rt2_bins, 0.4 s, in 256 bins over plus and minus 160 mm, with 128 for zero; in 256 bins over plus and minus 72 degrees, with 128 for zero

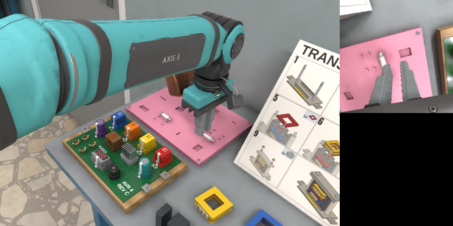R 567 66 61, -1 1 -100, -100 7 1, 14. Camera 116 -242 541, 57 52 -63, 70 -71 4

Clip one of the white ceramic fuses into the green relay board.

0 138 127 119 129 128 128 222
